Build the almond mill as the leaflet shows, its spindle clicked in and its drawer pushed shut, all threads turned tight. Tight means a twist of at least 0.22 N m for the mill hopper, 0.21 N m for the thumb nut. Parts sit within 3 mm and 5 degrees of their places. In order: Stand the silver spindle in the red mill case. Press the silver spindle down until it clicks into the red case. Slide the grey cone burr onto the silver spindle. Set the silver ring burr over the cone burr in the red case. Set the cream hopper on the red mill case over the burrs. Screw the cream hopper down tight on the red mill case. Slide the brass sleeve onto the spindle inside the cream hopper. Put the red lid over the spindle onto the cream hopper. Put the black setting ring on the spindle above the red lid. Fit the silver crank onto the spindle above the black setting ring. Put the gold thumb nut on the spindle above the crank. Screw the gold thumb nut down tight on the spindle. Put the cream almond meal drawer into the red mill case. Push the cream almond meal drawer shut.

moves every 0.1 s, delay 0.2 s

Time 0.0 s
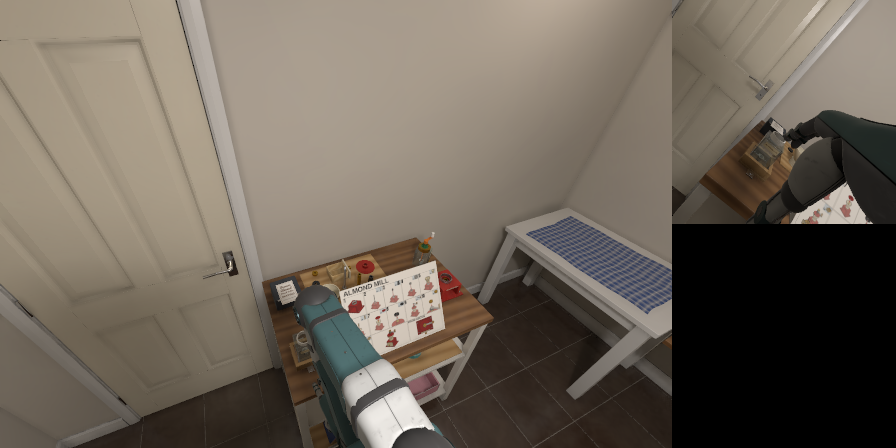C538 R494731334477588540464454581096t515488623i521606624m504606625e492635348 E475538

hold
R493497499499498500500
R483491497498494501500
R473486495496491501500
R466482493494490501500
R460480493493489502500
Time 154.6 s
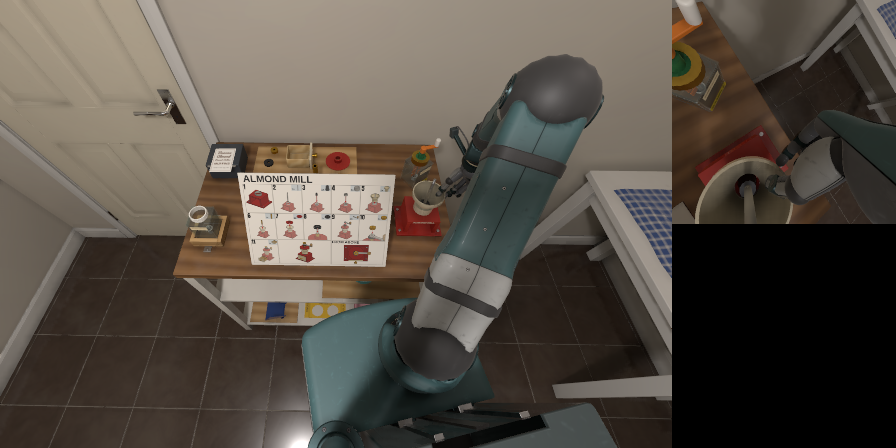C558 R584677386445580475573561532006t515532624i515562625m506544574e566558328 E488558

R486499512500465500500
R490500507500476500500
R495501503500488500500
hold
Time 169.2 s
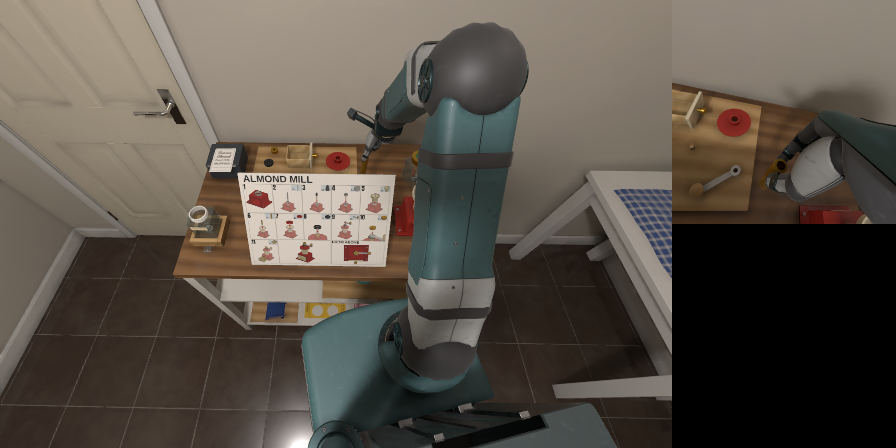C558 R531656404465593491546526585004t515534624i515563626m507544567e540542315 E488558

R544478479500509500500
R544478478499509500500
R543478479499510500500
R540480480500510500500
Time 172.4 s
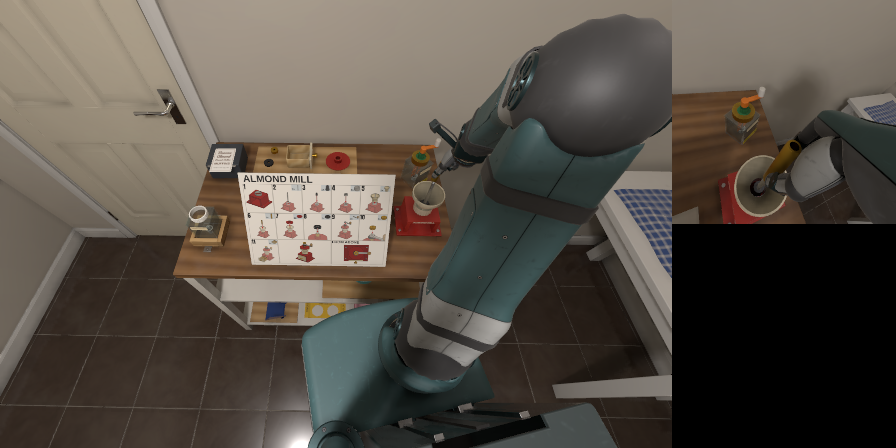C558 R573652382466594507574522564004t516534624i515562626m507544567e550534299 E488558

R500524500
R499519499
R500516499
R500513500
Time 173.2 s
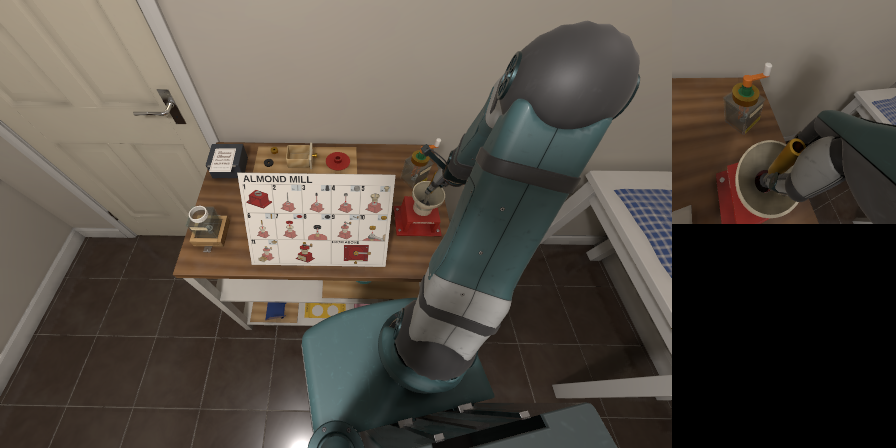C558 R573668382466594507574522564004t515534624i515562626m507544567e555541311 E488558

R500494500
R500486500
R499477500
R499470500
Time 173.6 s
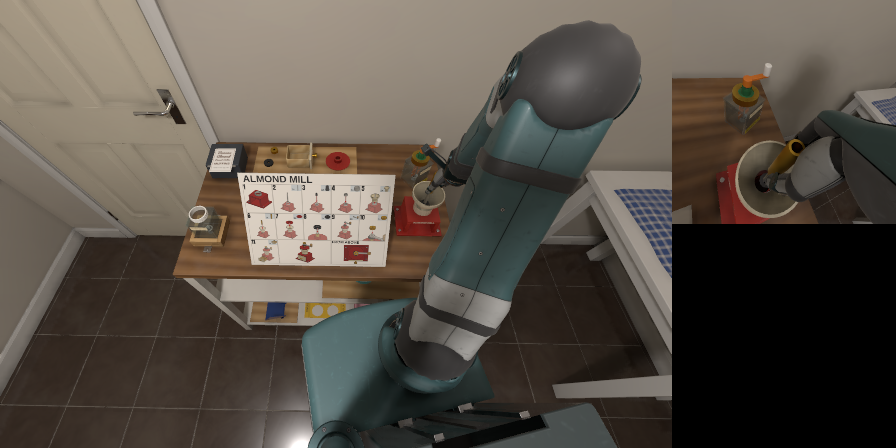C558 R573666382466594507574522564004t515534624i515563626m507544567e554540308 E488558

R500465500
R500463500
R499466500
R499471500
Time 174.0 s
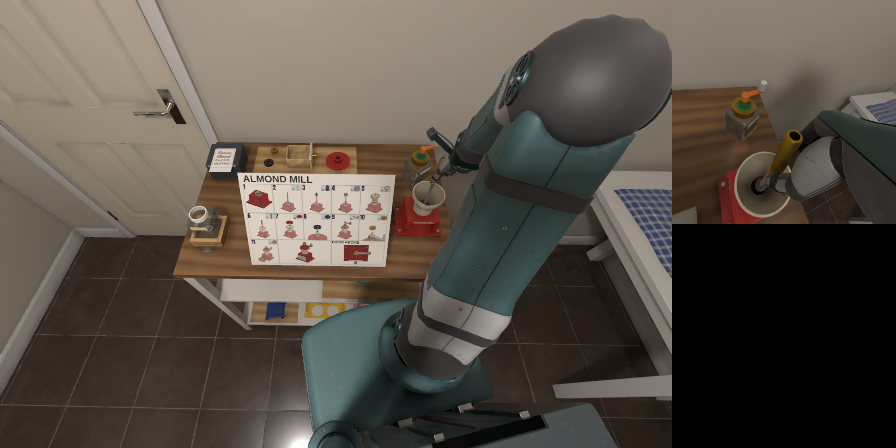C558 R573653382466594507574522564004t515534624i515563626m507544567e551536301 E488558

R500477500
R500481500
R500489500
hold
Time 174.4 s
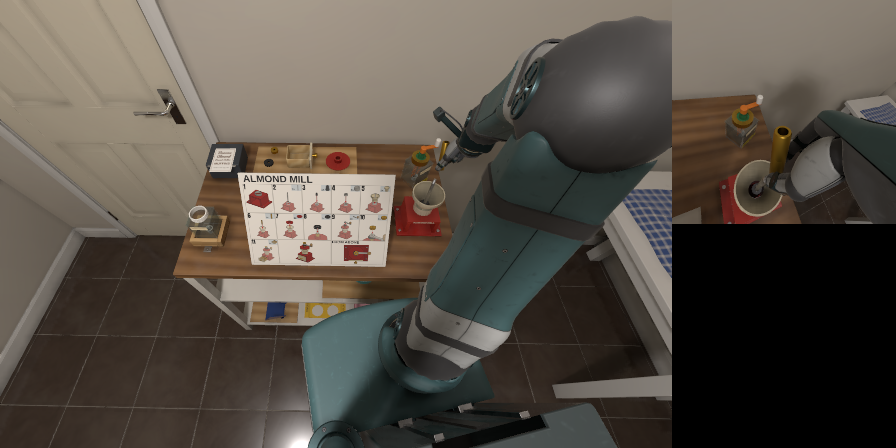C558 R573641382466594507574522564004t515534624i515563626m507544567e548532291 E488558

hold
R499505500504502500500
R499509499507505500500
R500509498509506500500
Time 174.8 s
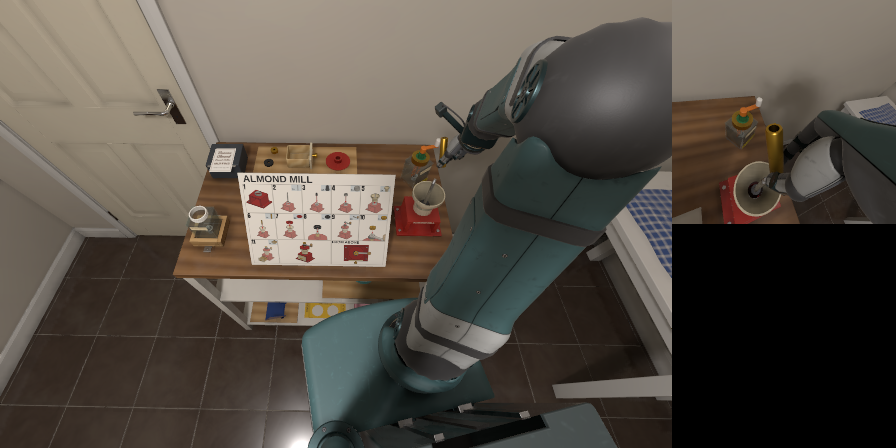C558 R573640382466594508574522564004t516534624i515563626m507544567e547532291 E488558

R500508498510506500500
R500507498510506501500
R500508498509506501500t499502500
R500508498509505501500t499499501i500499501m499500508
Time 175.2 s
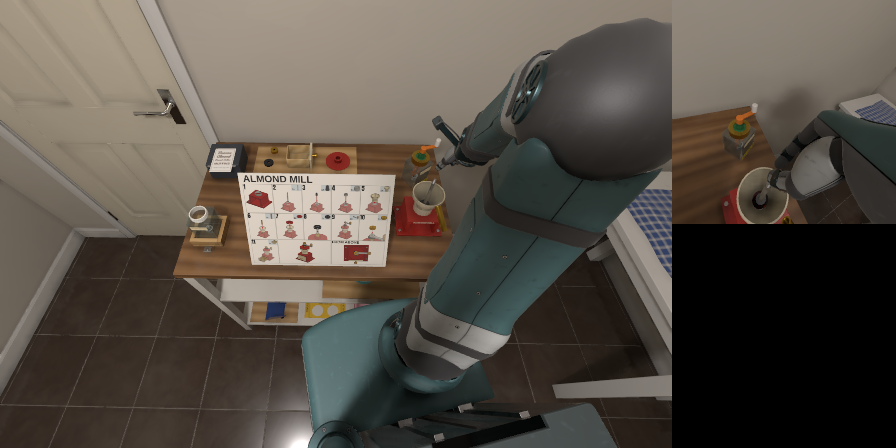C558 R573644382467591526580513559000t516539623i516557624m507544567e547532291 E488558

R500505499t499499501
R500502499502501500500t500501501i500498501
Ri501496500
Rt500503501i501495500
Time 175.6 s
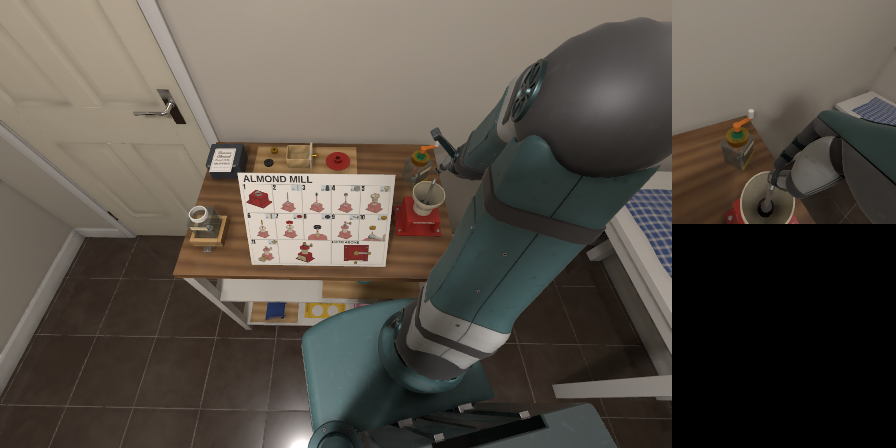C558 R573646381467588535583508556000t515538624i516556626m506543574e548532291 E488558

Rt500504500i501495499
Rt500503499i500496499m500500499
Rt500506498i500493498m500500497
Rt500505498i500495498
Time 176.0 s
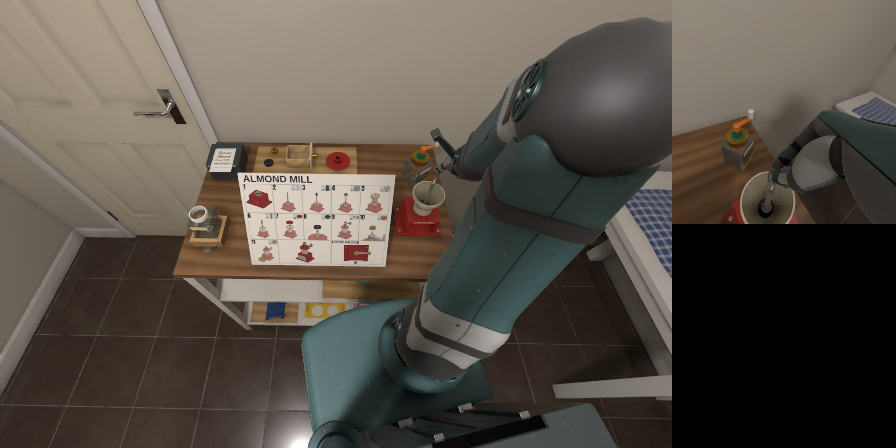C558 R573647381468588535583508556000t515541625i517553626m506544574e548532291 E488558

Rt500504499i501495499m500500497
Rm500500497
Rm500500497
Rt501505498
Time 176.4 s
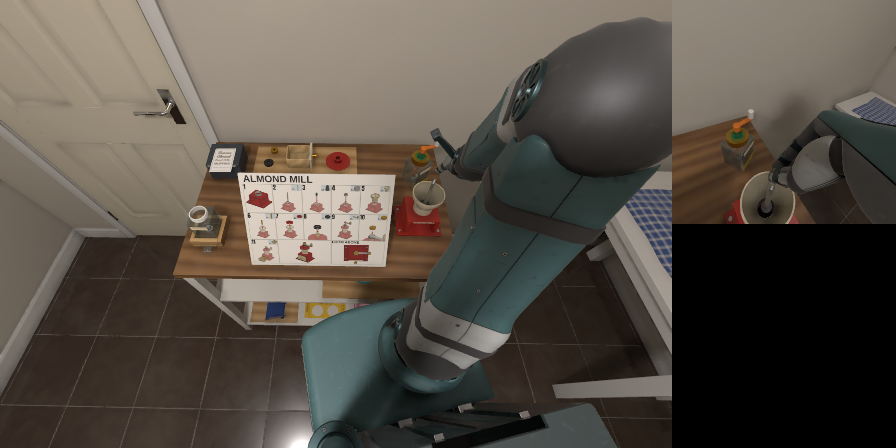C558 R573647381468588535583508556000t515541624i517552626m506544571e548532291 E488558

hold
hold
Rt500505499
hold
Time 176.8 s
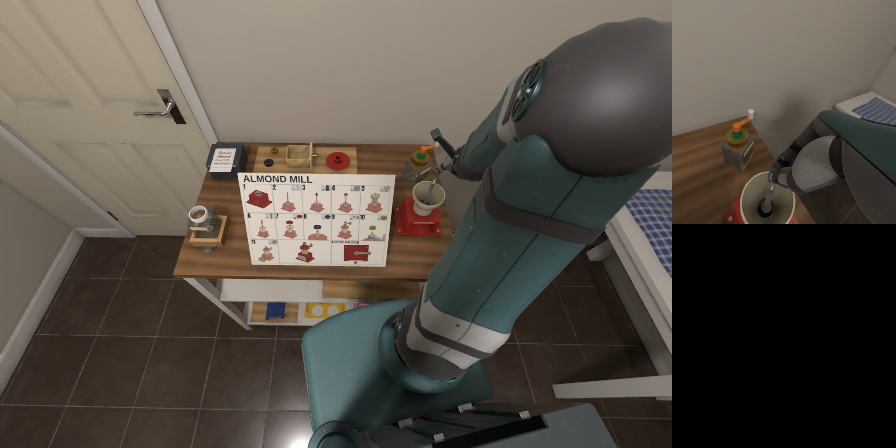C558 R573647381468588535583508556000t515541624i517552626m506544569e548532291 E488558

Rt500504499
Ri501497499
hold
hold
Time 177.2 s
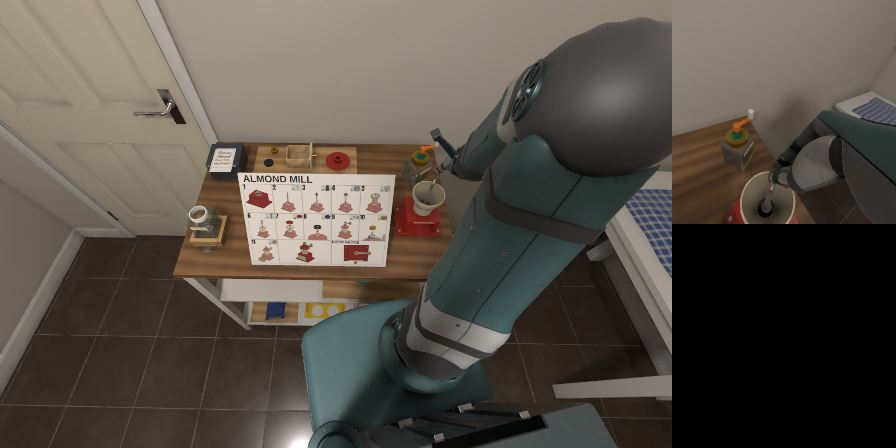C558 R573647381468588535583508556000t515540625i517551626m506544569e548532291 E488558

Rt500503499i500500499m500500501
Rm500500502
Rt500503499i499501500m500500503
Rt500503499i499502500m500500503
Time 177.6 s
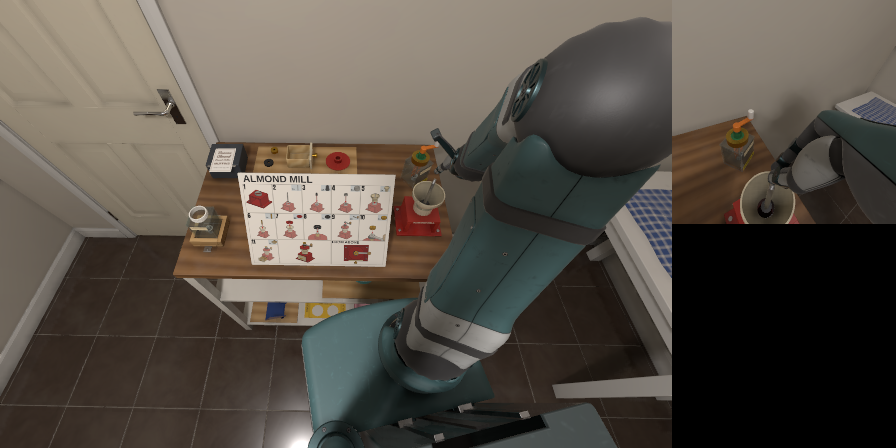C558 R573647381468588535583508556000t515539625i517550625m506544569e548532291 E488558

Rt500503499m500500503
hold
Ri500502501
hold
Rt501504499i501500500
Rt501506498i501497499m500500498
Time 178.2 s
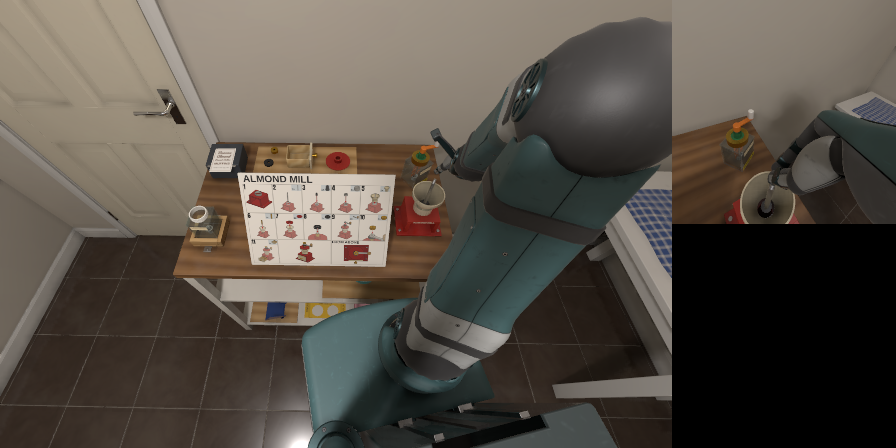C558 R573647381468588535583508556000t515540625i517552626m506544573e548532291 E488558

R503498500t501505498i501498499
R510492500499502500500t500498500i499505501m500500499
R520489501499504500500t500488500i498516502m500500502
R532493501497506501500t500483499i498516500
R542500501495508501500i498518500m500500502
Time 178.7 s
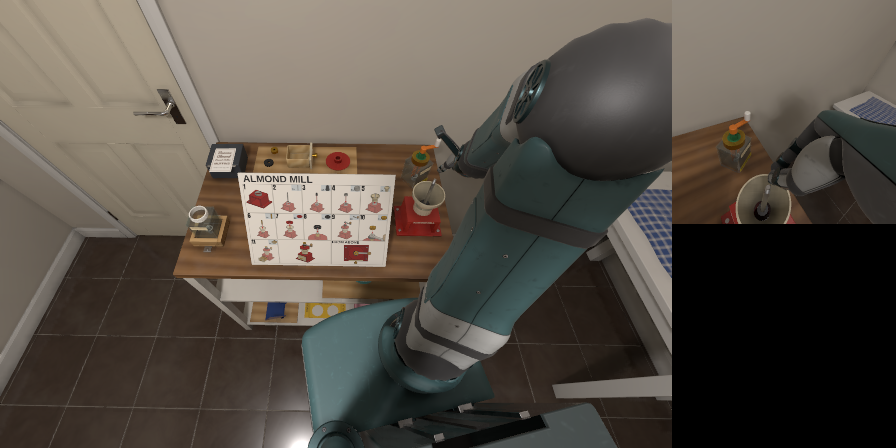C558 R578644382469588535584509553000t515537625i517553626m506544572e548532290 E488558

R548504502494508502500t500492500i499512499
R551506502493508502500i499507499
R552507501492508503500
R553507500492507503500t500501500
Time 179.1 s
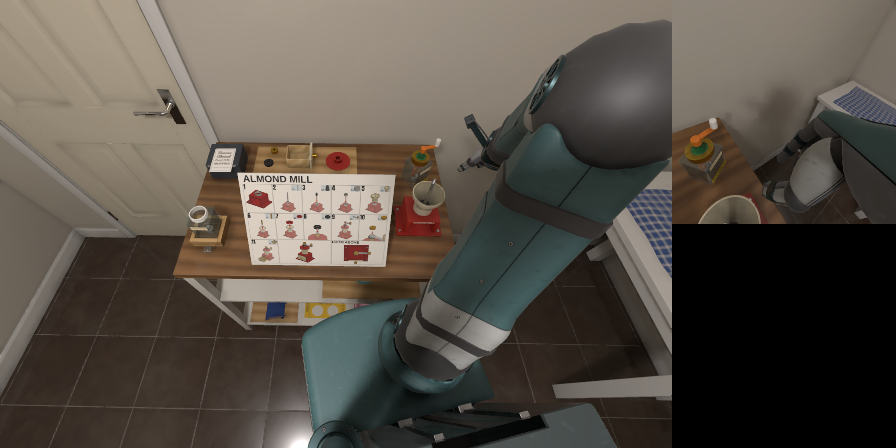C558 R594645382470590532589515543019t515523624i515570626m506544574e553533294 E488558

R553507500492506503500
R553507500493506504500
R551506500494506504500
R547506500495505503500
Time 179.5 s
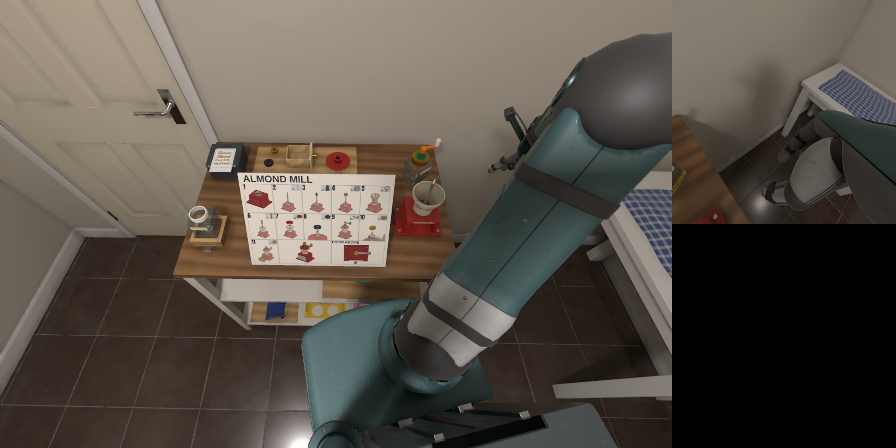C558 R616648383467592523592525531018t515523624i515570626m506544574e563539302 E488558

R542506500496504502500
R534505500497504502500
R519502499
hold
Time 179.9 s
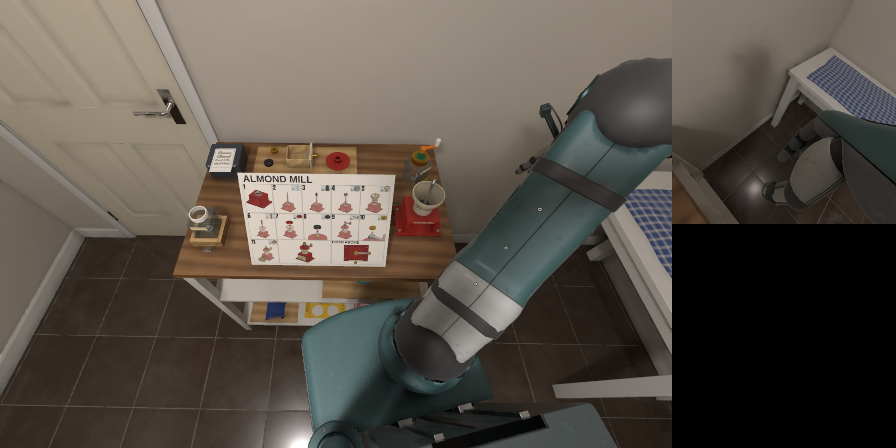C558 R635650383464591519592531522018t515524624i515570626m506544574e575547308 E488558

hold
R500500499
R501501497500501501500
R502503488497504504500
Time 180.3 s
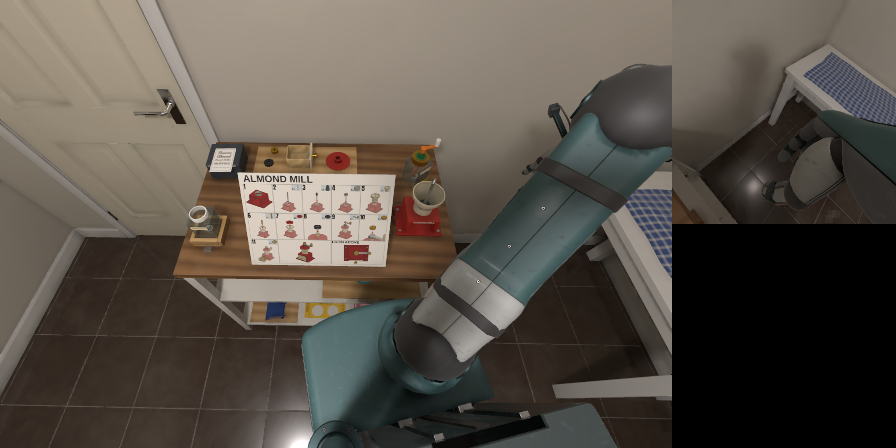C558 R638651383464591519592532521018t515524624i515570626m506544574e578549309 E488558

R503505478494507508500
R504507471491511512500
R506508469488513515500
R505508470487513517500
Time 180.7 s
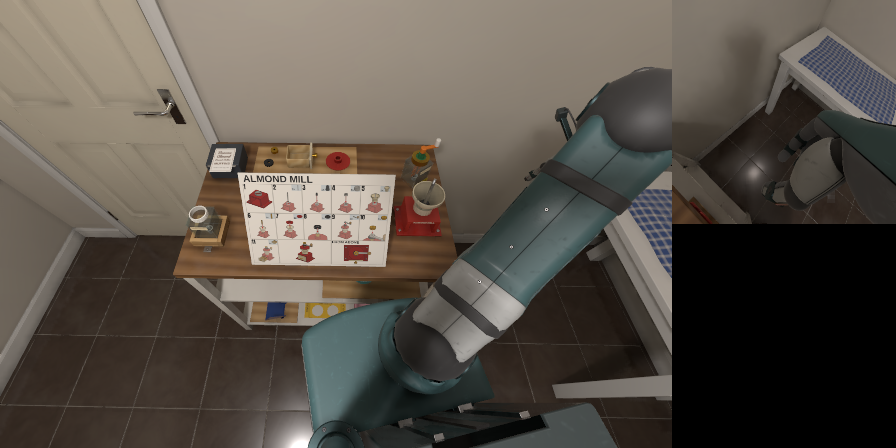C558 R639653374456588516590543508018t515524624i515570626m506544574e580550308 E488558

R505508472486513517500
R505508473486513517500
R504507473486513516500
R504507473486513516500
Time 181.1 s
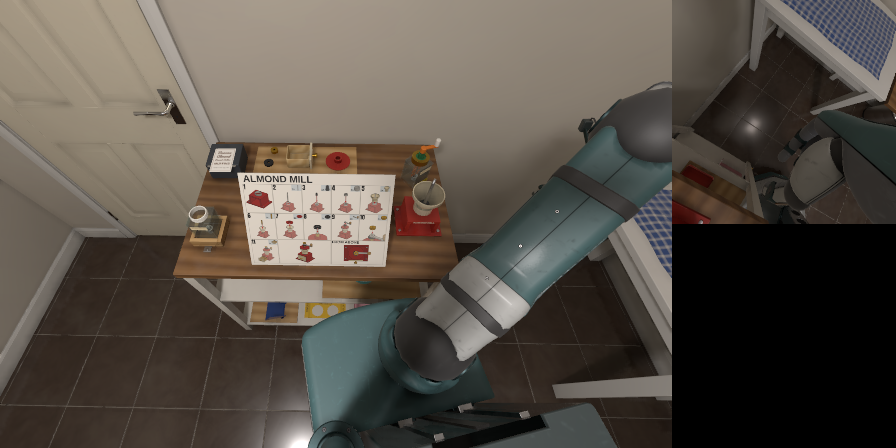C558 R640656361437577510575563480018t515524624i515570626m506544574e589557309 E488558

R504508473486513516500
R504509471486513516500
R503509469486513515500
R503509468488513513500
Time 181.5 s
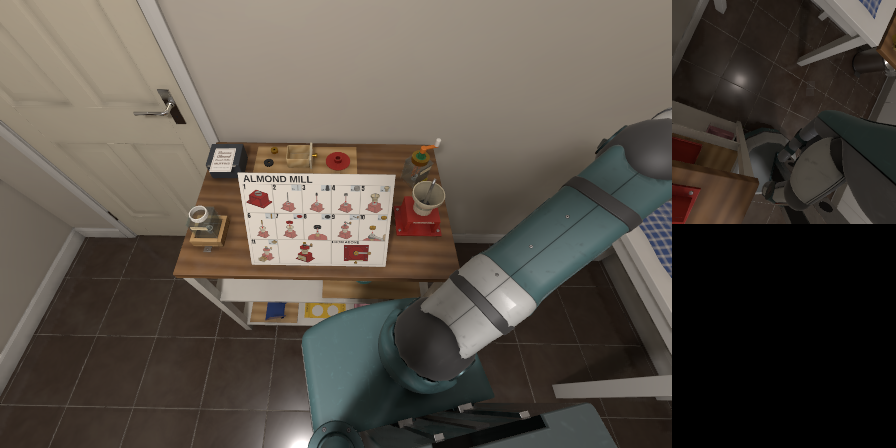C558 R642659349422562510551572453018t515524624i515570626m506544574e599567309 E488558

R502507472490510510500
R500504485495505506500
hold
hold
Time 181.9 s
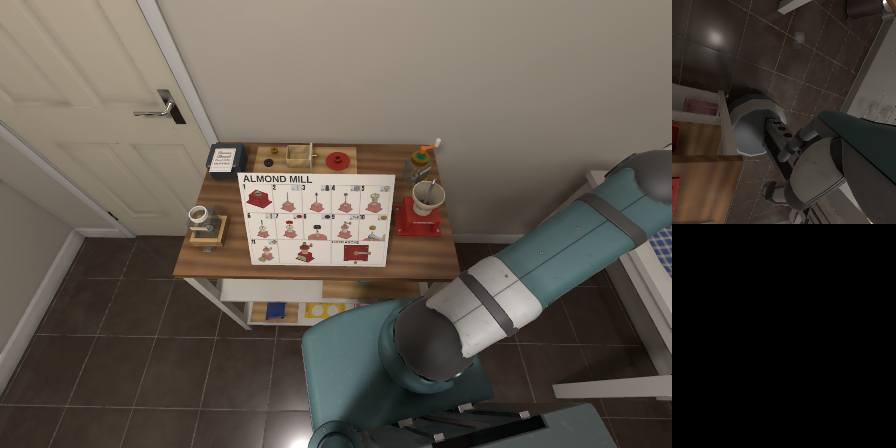C558 R643661338416552514532570437018t515524624i515570626m506544574e605574307 E488558

R499500502500500500500
B499500501
R500500500 B496500505
B491500513
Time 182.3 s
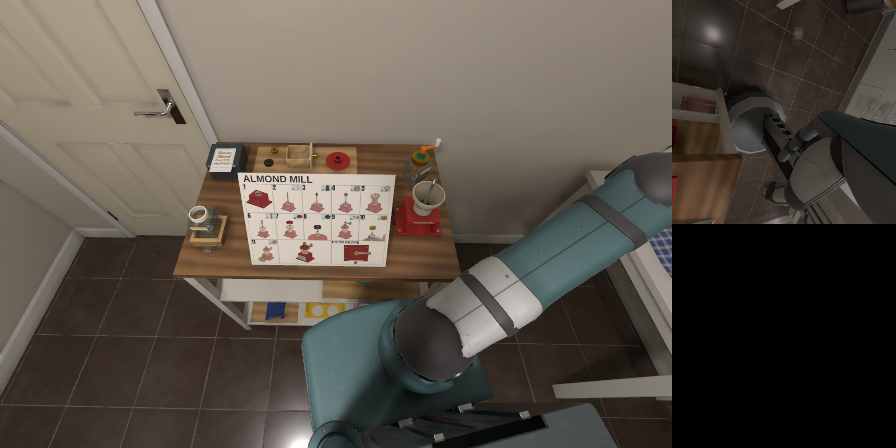C558 R643661338415551514532570436018t515524624i515570626m506544574e605575306 E488558

B485500522
B480499530
R500500500 B474499537
R499500501 B469499543
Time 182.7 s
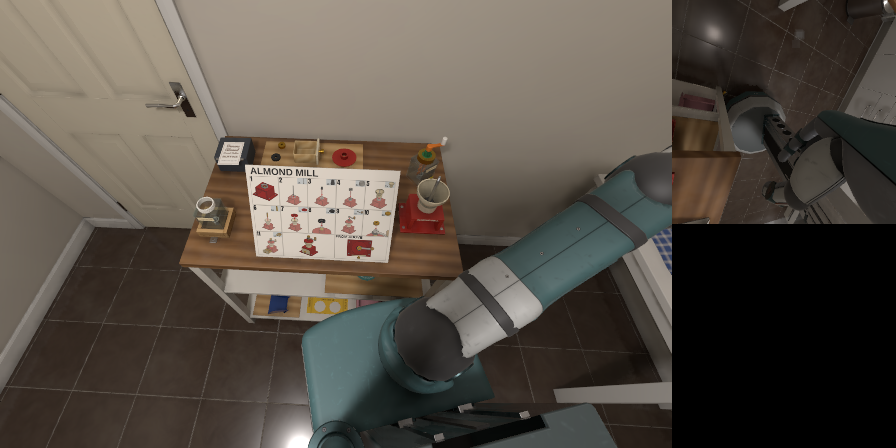C558 R643661338415551514532570436018t515524624i515570626m506544574e606575307 E488558

B464498550
R500499499500500500500 B460498557
B456498561
R500500500 B453497566
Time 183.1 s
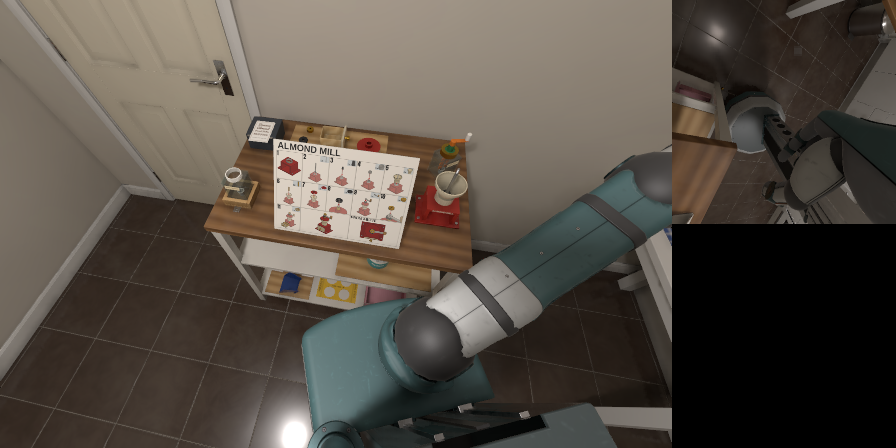C558 R642661338415551514532570436018t515524624i515570626m506544574e606575307 E488558

B449496573
B447496575
B445496576
B444496578
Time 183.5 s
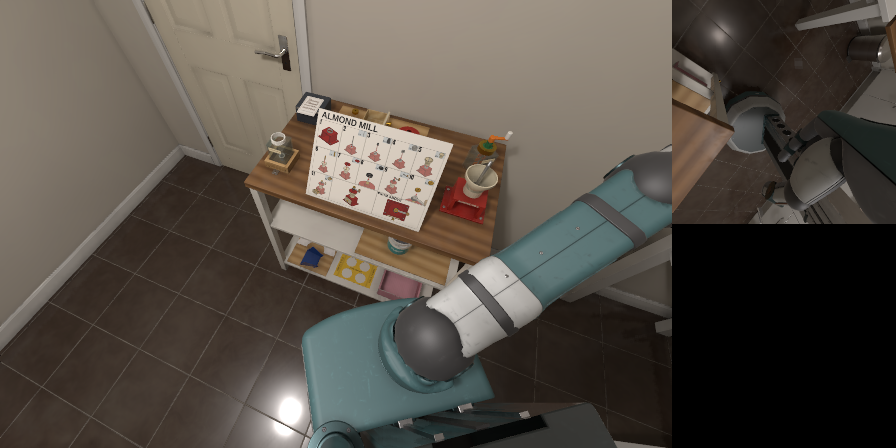C558 R642661338415551514532570436018t515524624i515570626m506544574e605575307 E488558

B442496581
B442495581
B442495581
B443495579
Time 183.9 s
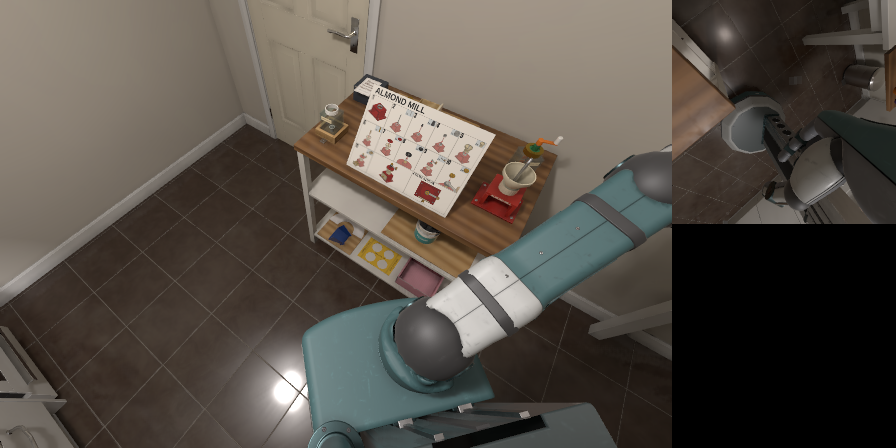C558 R642661338415551514532570436018t515524624i515570626m506544574e605575307 E488558

B445496576
B447496573
B449496571
B452496567
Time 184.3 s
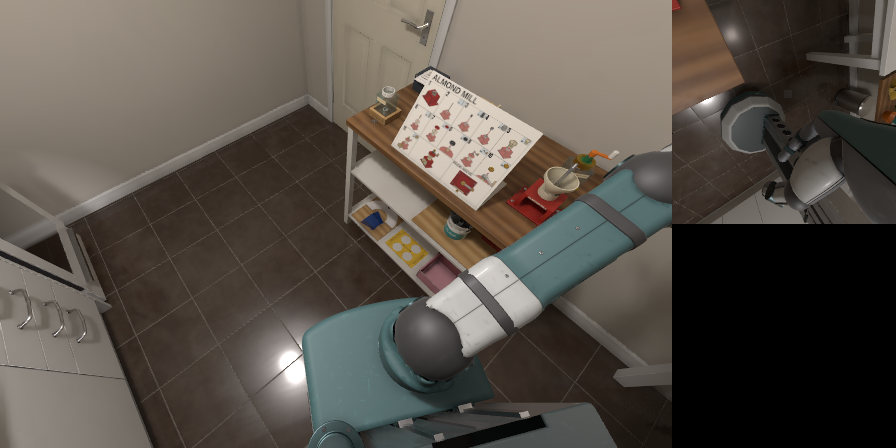C558 R642661338415551514532570436018t515524624i515570626m506544574e606575308 E488558

B456497561
B460497555
B464497550
B468498544
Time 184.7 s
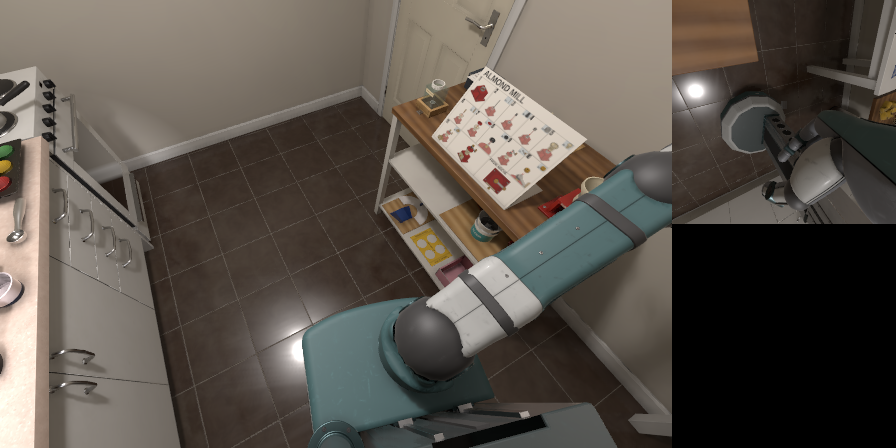C558 R642661338415551514532570436018t515524624i515570626m506544574e606575308 E488558

R501500500 B474498535
R501500499 B479498528
B484499520
R500500500 B490499512
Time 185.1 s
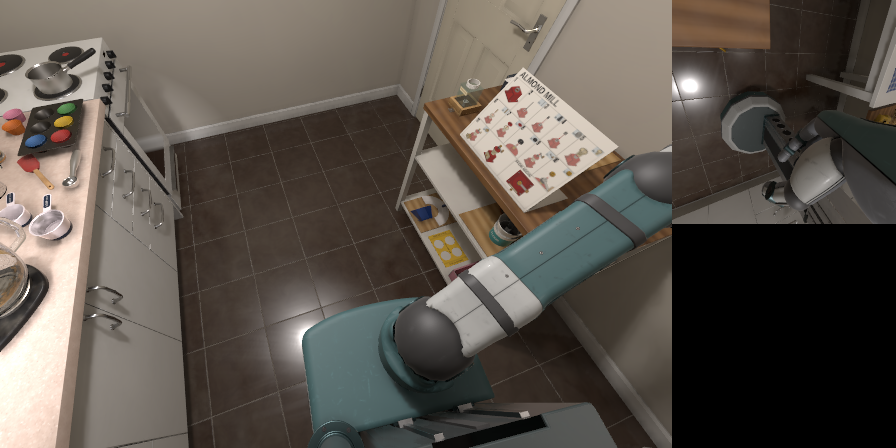C558 R642661338415551514532570436018t515524624i515570626m506544574e605575307 E488558

B496499506
hold
hold
hold
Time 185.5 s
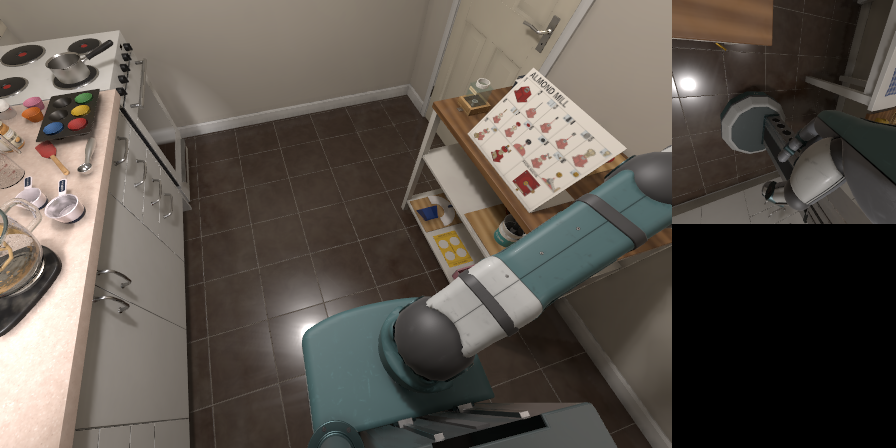C558 R642661338415551514532570436018t515524624i515570626m506544574e605575306 E488558

hold
hold
R500500500
hold
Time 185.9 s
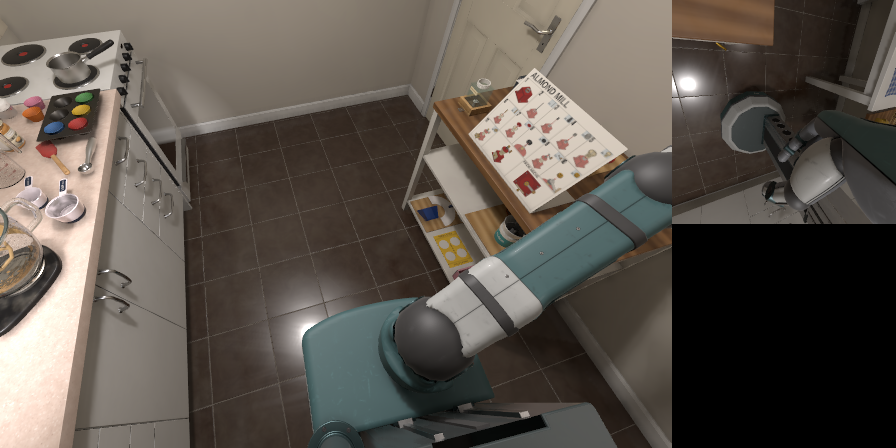C558 R642661338415551514532570436018t515524624i515570626m506544574e605575307 E488558

hold
R501511503506493497500t501490500i500511500 B500500500
R503522507513486494500t501478500i500523500
R504525508516481492500t501472500i500530499
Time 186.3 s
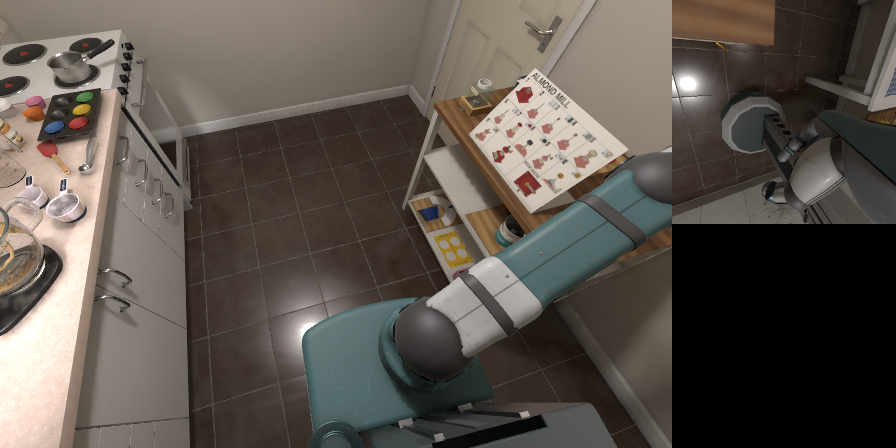C558 R643662338415552514533571438018t515524624i515570626m506544574e605575307 E488558

R503523507516479490500t500478500i500521499
R502521507516478489500
R502520507515477489500
R502518506514476488500
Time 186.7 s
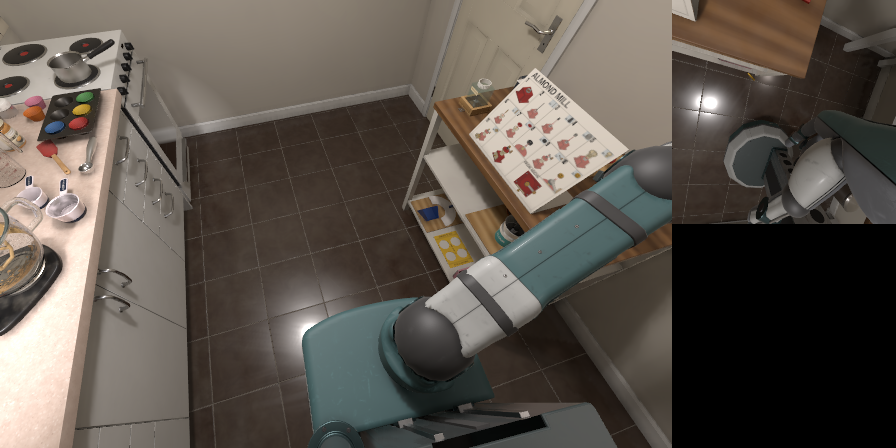C558 R644673341420560502557576469061t516496625i515600625m506544574e604573307 E488558

R501517506512476487500
R500516506511476487500i500499500
R500516505510476486500
R500516505509476485500
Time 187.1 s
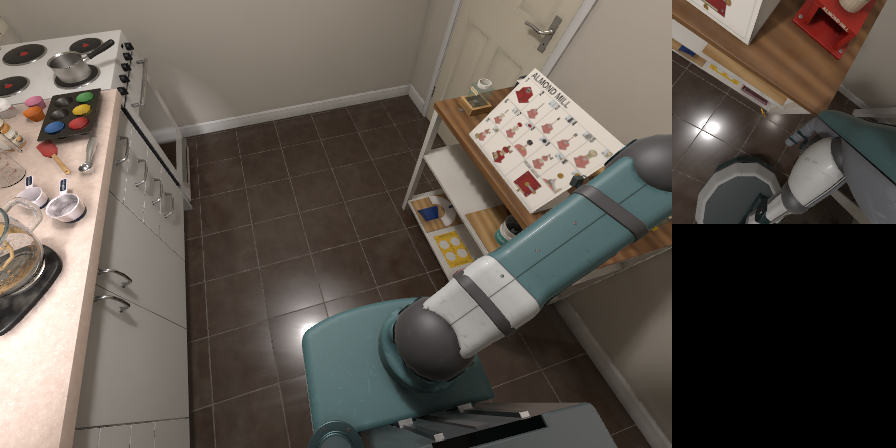C558 R645681343434574488574567508064t515493624i515601625m506544574e600568307 E488558

R499515505508476485500
R499515505507477485500
R499516505506477484500
R499517505505476483500
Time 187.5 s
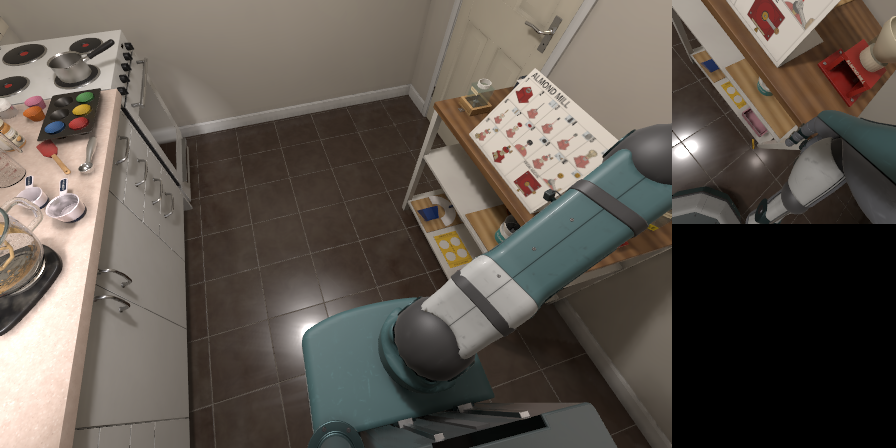C558 R646690345462590477576544547063t515493624i515600625m506544574e597564308 E488558

R498517504504477482500
R498517504503477481500
R498518505502478481500
R499520505501479480500
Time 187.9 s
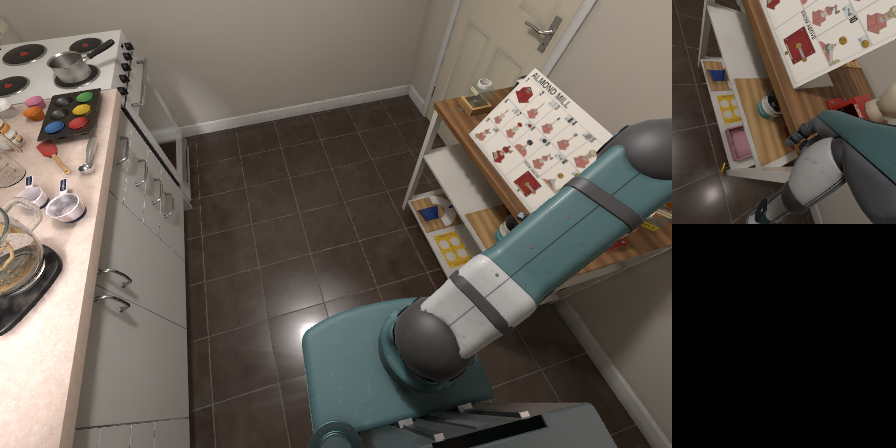C558 R647697347492596475565524572063t515493624i515600625m506544574e596564309 E488558

R499521504500479479500
R499523504499480478500
R499525505499481478500
R499529505498482478500
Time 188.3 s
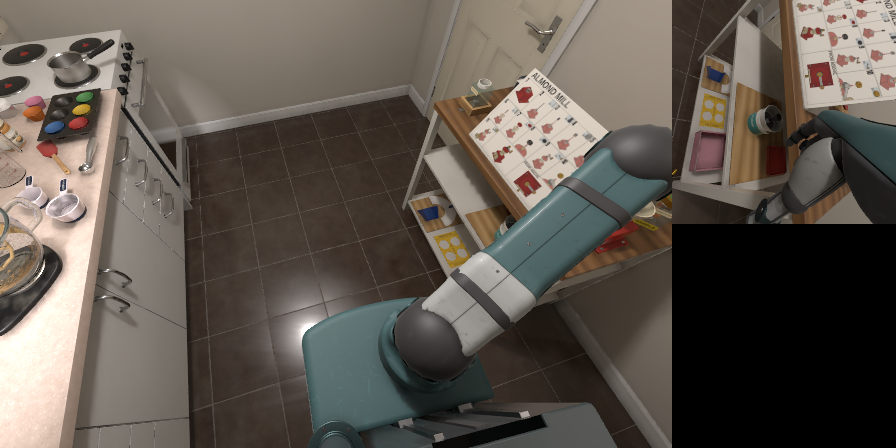C558 R648705349529593478543507590063t515493624i515600625m506544574e598569313 E488558

R500529505498484479500
R500519504499490486500
hold
hold
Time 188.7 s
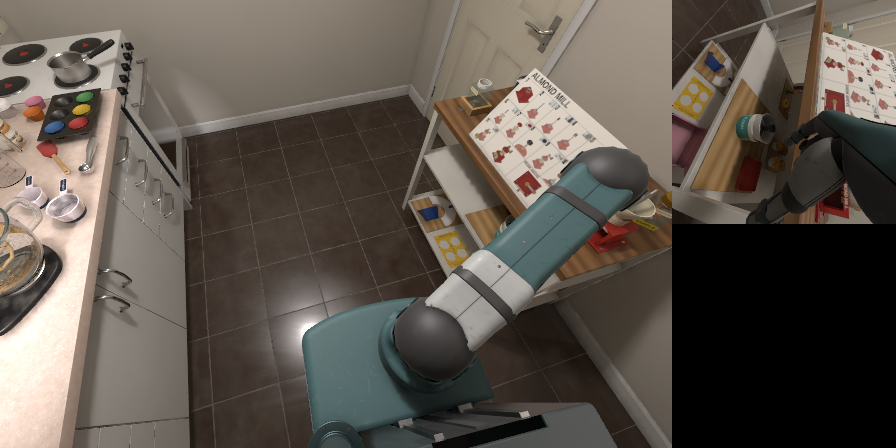C558 R649717351562578487520500598063t515493624i515600625m506544574e602587320 E488558

hold
hold
R500502500
R500505500e500505500
R500508500e500508500
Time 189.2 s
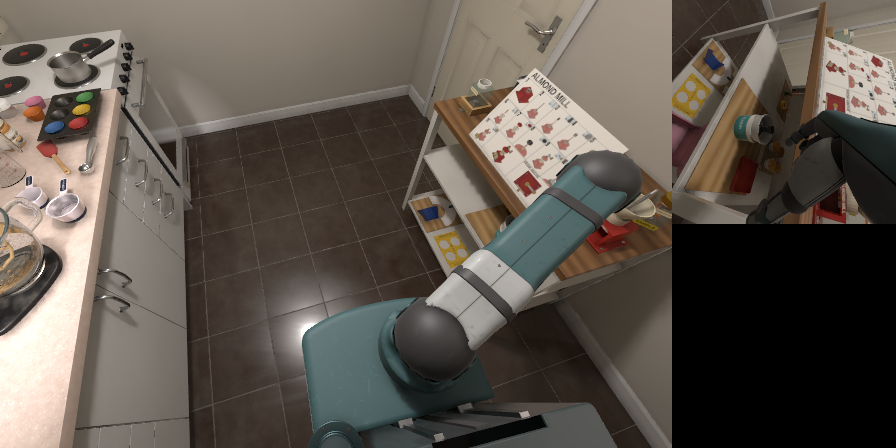C558 R649717351562577488520500598063t515493624i515600625m506544574e603587320 E488558

R500511500e500511499
R500515500500500500500e500515499
R500518500e500518500
R500521500e501520500
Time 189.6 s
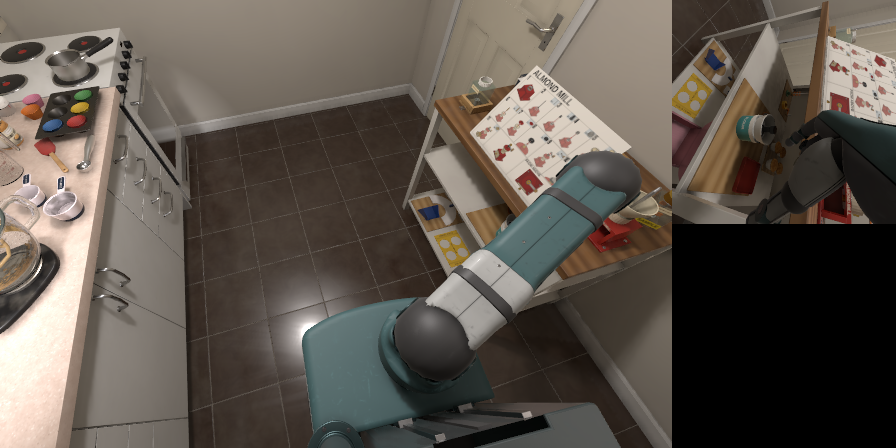C558 R649718351562577488520500598063t515493624i515600625m506544574e603587320 E488558

R500524500e501524501
R500524500e501524500
R500522500e500522500
R500521500e500521500
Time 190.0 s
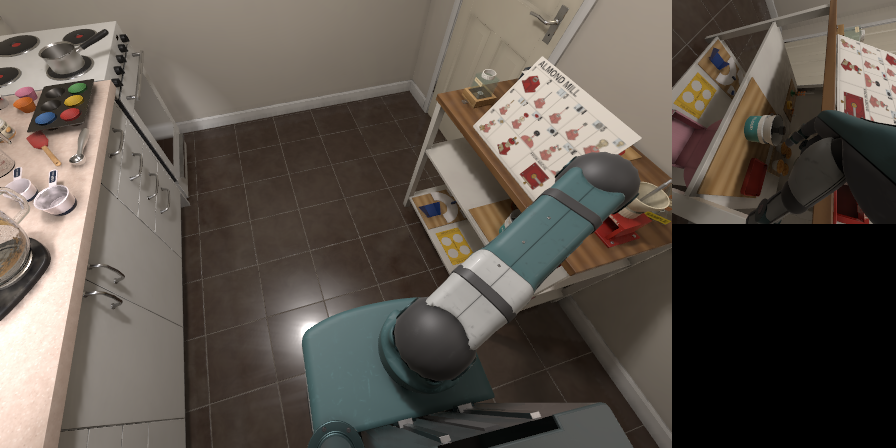C558 R649719351562577488520500598063t515493624i515600625m506544574e603590320 E488558

R500520500e500520500
R500520500e500520500
R500520500e500520500
R500519500e500519500
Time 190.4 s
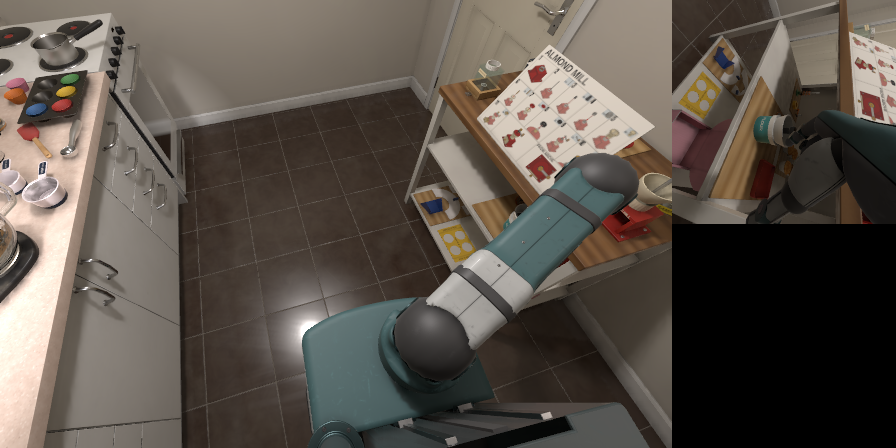C558 R649719351562577488520500598063t515493624i515600625m506544574e603590320 E488558

R500518500e500518500
R500518500e500518500
R500519500e500519500
R500519500e500519500
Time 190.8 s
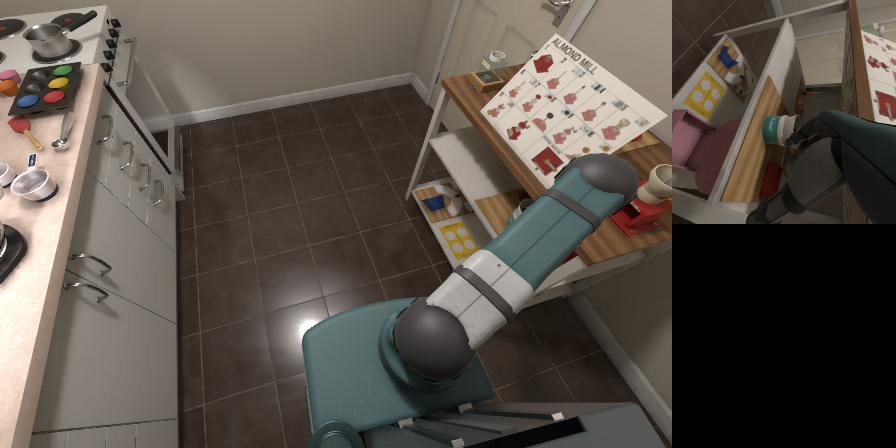C558 R649719351562577488520500598063t515493624i515600625m506544574e603590320 E488558

R500519500e500519500
R500519500e500519500
R499519500e500519500
R499517500e499517500
